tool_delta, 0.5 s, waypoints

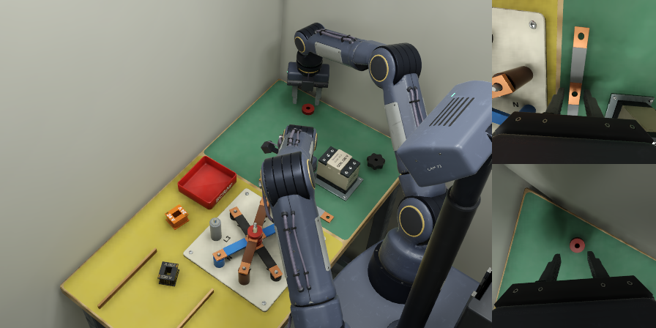R 162 1401 1347, 0 100 0, 100 0 -10, 52. L 120 1445 1043, 0 100 0, 61 0 79, 37. Base. Camera 1458, 0 78 62, 100 1 0

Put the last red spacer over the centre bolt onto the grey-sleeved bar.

R500500500 L500500500500500500463 B500500500
